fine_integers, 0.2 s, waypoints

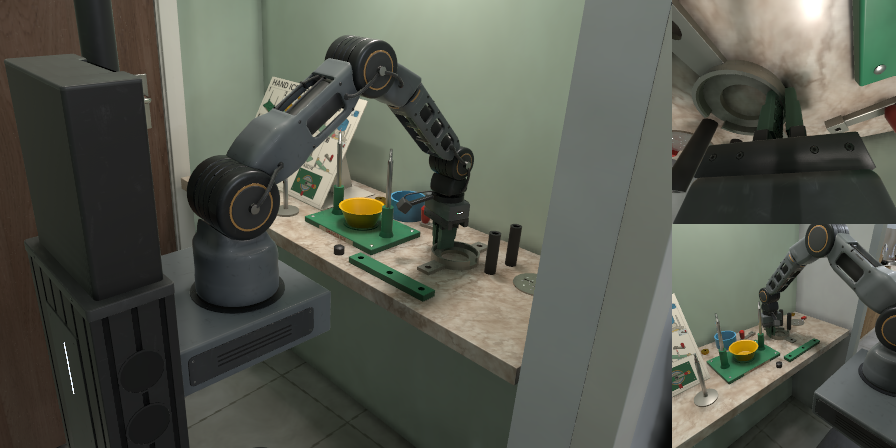R 579 -19 22, 0 0 -100, 27 96 0, 8. Base. Camera -402 -776 591, 60 69 -40, 76 -65 2
57880,-1942,2243,4294,31106,-34,805,0,0,0

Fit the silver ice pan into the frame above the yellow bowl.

57122,-1290,5243,4308,31105,-26,0,7,0,5
